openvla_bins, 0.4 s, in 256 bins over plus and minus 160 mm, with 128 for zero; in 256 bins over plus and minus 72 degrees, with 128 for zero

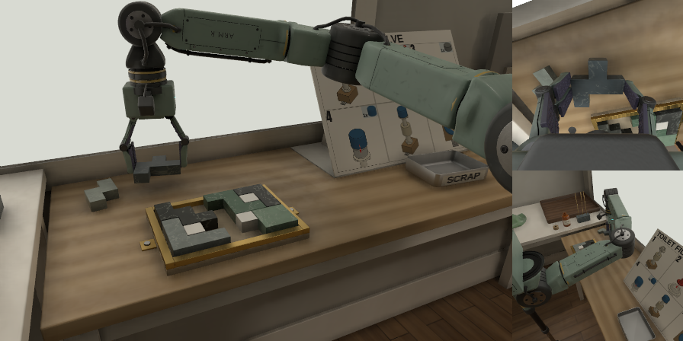R -187 -18 743, 0 91 41, 99 -7 14, 82. Base. Camera 344, 0 -91 -41

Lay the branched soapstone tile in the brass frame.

178 118 83 128 85 109 152 128 128 128
